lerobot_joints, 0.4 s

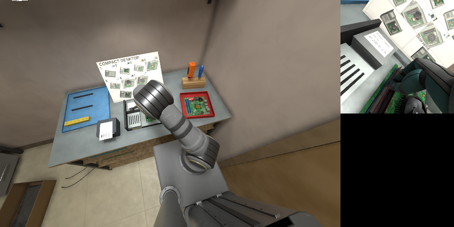R joints -47 40 -21 109 -15 10 50, 477 191 55, -15 1 -99, 99 -4 -15, 0, tips 11 35 104, 17 40 105, 3 40 104. Torso joints 589. Base. Camera 4 141 744, 48 -14 -86, -28 -96 0
{"j1.pos": -46.7, "j2.pos": 39.5, "j3.pos": -21.4, "j4.pos": 109.2, "j5.pos": -15.1, "j6.pos": 9.7, "j7.pos": 49.8, "grip.pos": 0, "thumb_x.pos": 11.3, "thumb_y.pos": 34.6, "thumb_z.pos": 104.3, "index_x.pos": 16.8, "index_y.pos": 40.0, "index_z.pos": 104.8, "middle_x.pos": 3.4, "middle_y.pos": 39.7, "middle_z.pos": 103.9, "t1.pos": 588.5, "forward.pos": 0.0, "left.pos": 0.0, "turn_left.pos": 0.0}

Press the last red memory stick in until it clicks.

{"j1.pos": -45.7, "j2.pos": 38.4, "j3.pos": -22.0, "j4.pos": 112.0, "j5.pos": -16.0, "j6.pos": 7.3, "j7.pos": 48.5, "grip.pos": 0, "thumb_x.pos": 14.1, "thumb_y.pos": 48.0, "thumb_z.pos": 99.4, "index_x.pos": 16.4, "index_y.pos": 32.4, "index_z.pos": 101.6, "middle_x.pos": 3.7, "middle_y.pos": 38.0, "middle_z.pos": 103.2, "t1.pos": 588.7, "forward.pos": 0.0, "left.pos": 0.0, "turn_left.pos": 0.0}
